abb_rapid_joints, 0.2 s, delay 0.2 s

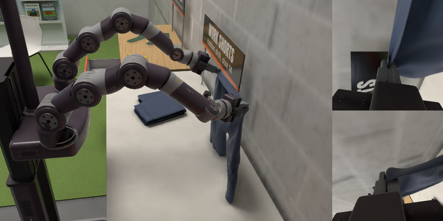R joints 10 54 -1 74 -72 -42 143, 749 -166 1241, 81 51 -29, -25 -15 -96, 7. L joints -2 44 4 82 0 -15 -90, 747 161 1237, 91 -4 -42, -42 1 -91, 5. Torso joints 860. Base. Camera 289 -1103 1857, 14 83 -54, 99 -16 2
T_ROB_R: MoveAbsJ [10.0,53.8,-0.7,74.2,-72.4,-42.1,142.7], vmax, fine, tool0;
T_ROB_R: g_MoveTo 7.0;
T_ROB_L: MoveAbsJ [-2.3,43.7,4.1,81.7,0.0,-14.7,-89.9], vmax, fine, tool0;
T_ROB_L: g_MoveTo 4.6;
Set_torso [859.5];
Set_base [0.0,0.0,0.0];

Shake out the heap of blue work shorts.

T_ROB_R: MoveAbsJ [11.9,51.8,4.1,80.9,-69.6,-47.9,132.3], vmax, fine, tool0;
T_ROB_R: g_MoveTo 2.3;
T_ROB_L: MoveAbsJ [-2.5,40.6,8.9,90.0,1.4,-22.2,-91.2], vmax, fine, tool0;
T_ROB_L: g_MoveTo 1.4;
Set_base [0.1,0.0,0.0];
